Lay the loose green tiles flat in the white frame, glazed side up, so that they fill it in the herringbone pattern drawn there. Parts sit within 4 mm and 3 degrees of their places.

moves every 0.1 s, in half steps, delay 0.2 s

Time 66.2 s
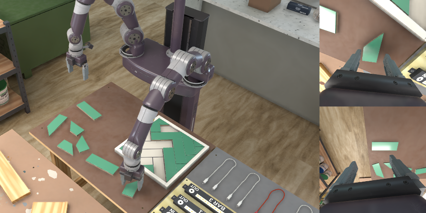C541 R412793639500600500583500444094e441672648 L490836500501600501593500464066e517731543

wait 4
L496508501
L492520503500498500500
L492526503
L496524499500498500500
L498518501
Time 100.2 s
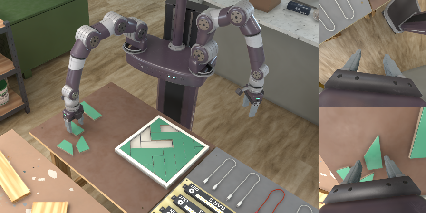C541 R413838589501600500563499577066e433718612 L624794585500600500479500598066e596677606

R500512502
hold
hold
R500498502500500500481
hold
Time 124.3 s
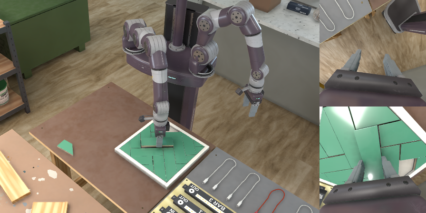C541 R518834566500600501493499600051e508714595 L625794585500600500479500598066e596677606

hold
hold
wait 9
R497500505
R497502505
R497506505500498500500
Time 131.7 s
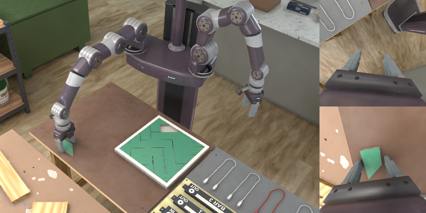C541 R406842560501600501553498585066e436739602 L624794585500600500479500598066e596677606

R500500502500500500481
hold
hold
hold
hold
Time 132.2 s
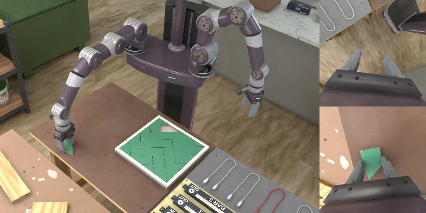C541 R406842560501600501553499585051e436740602 L625794585500600500479500598066e596677606

R500498502500500500494
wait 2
R500486502
R503472504
R515458505500498502500
R535452512500496500500
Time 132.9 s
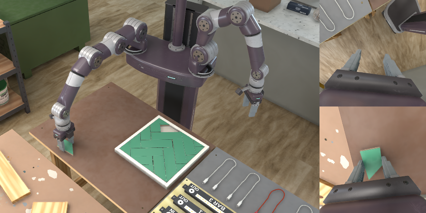C541 R406841560501600501553499585051e436739602 L624794585500600500479500598066e596677606

R558450518500492500500
R580456524500488500500
R599472529500484500500
R612490532502484498500
R618498535502484498500
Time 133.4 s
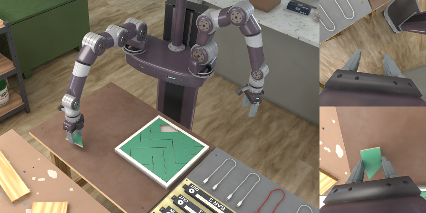C541 R420829564500600500547500588051e442720601 L625794585500600500479500598066e596677606

R620500535502482498500
R618500535500482498500
R616498536500482498500
R618498535500482500500
R618500535502484500500
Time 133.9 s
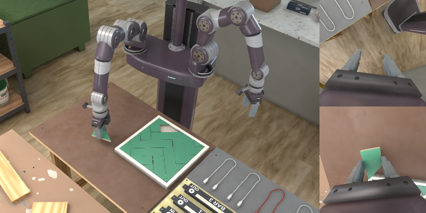C541 R451829572500600500533500594051e458708598 L625794585500600500479500598066e596677606

R620500535502484498500
R620500535500482498500
R618498535500482498500
R619500537500482498500
R618500535500482498500
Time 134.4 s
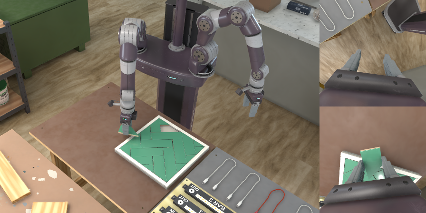C541 R482829581499600500518500598051e480704596 L625794585500600500479500598066e596677606

R620500535502482500500
R620500535502482500500
R616502534500484500500
R603512532500486498500
R591522528500486498500
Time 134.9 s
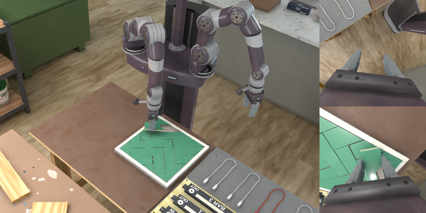C541 R512829589499600501502499600051e506703600 L625794585500600500479500598066e596677606

R565522521500490498500
R543516512500494498500
R521508506
hold
hold
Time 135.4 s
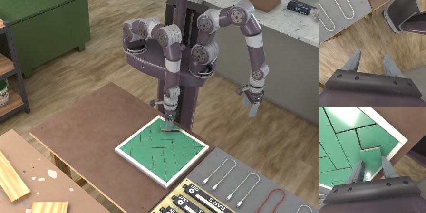C541 R530834594499600501493499600051e523708606 L625794585500600500479500598066e596677606

hold
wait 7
R498500502
hold
hold
R498498500
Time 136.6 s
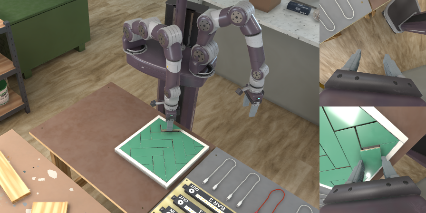C541 R531834594500600501493499600051e523708606 L625794585500600500479500598066e596677606

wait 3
R496502503
R494506503
R496508501
R498508500
R498508500
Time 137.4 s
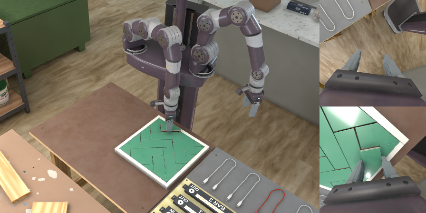C541 R530835594500600501493499600051e523709605 L625794585500600500479500598066e596677606

R498508502
hold
R498502502
hold
hold
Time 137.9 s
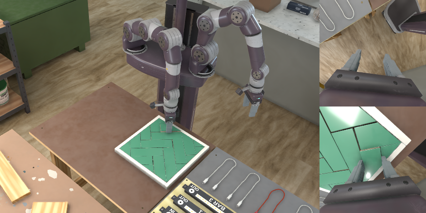C541 R530837594500600501493499600051e524711605 L625794585500600500479500598066e596677606

hold
R498500502500498500510
R498500502500498500504
R498500500500500500500
R498498500
hold
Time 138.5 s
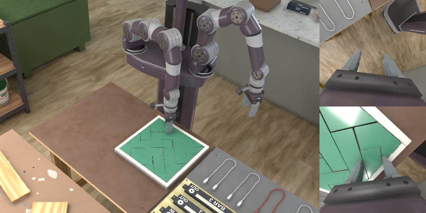C541 R530838595500600501492499600055e524712605 L625794585500600500479500598066e596677606

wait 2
R498490502
R498478502500500500539
R498462502
R500448500
R498436502
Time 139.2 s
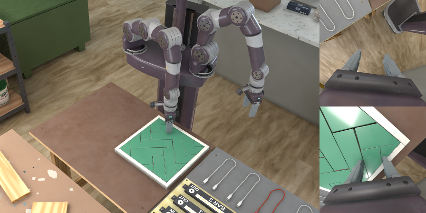C541 R530835595500600501492499600070e523710605 L625794585500600500479500598066e596677606

R498428502
R498426502
R498428502e483438528
R496432503e483444528 Le500500500
R496440503e485452527
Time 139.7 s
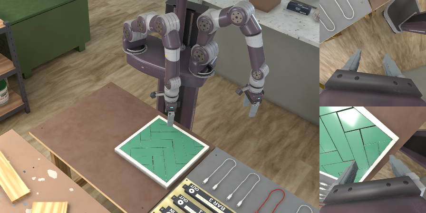C541 R530819595500600500492500600094e519695611 L625794585500600500479500598066e596677606

R498458502e488468523
R498472502e493480516
R498486502e495490507
Re498496502
hold
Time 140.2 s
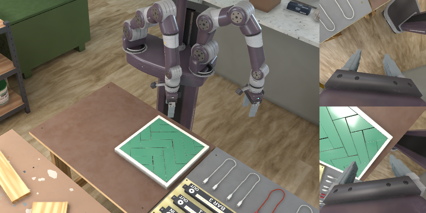C541 R530806595500600500492500600094e515684618 L625794585500600500479500598066e596677606

hold
R498498500
hold
hold
hold
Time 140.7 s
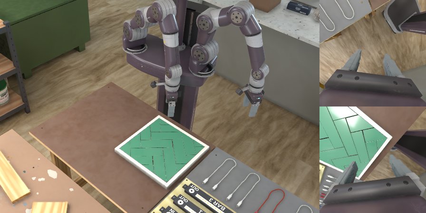C541 R530805595499600501492499600094e515684618 L625794585500600500479500598066e596677606

hold
hold
hold
hold
hold
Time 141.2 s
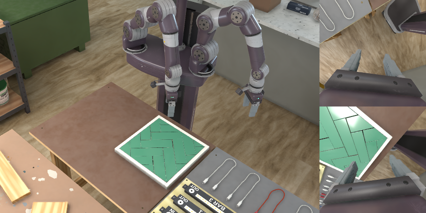C541 R530805595499600501492499600094e515684618 L625794585500600500479500598066e596677606

done
